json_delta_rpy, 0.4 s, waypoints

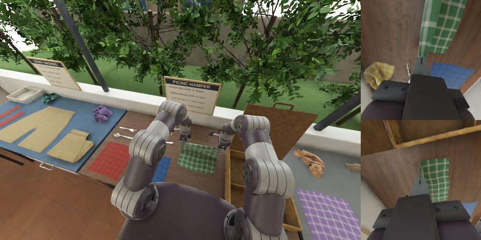R 502 -141 168, 0 1 -100, -100 1 0, 2. L 498 117 168, 0 0 -100, -100 0 0, 2. Base. Head 15 48. Camera 21 20 952, 64 17 -75, 26 -97 0

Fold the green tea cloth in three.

{"right": {"position": {"x": 15.2, "y": -0.3, "z": -12.1}, "rotation": {"roll": 0.0, "pitch": -0.3, "yaw": 0.0}, "grip": 0.00}, "left": {"position": {"x": 16.0, "y": 0.7, "z": -11.8}, "rotation": {"roll": 0.0, "pitch": -0.4, "yaw": 0.0}, "grip": 0.00}}
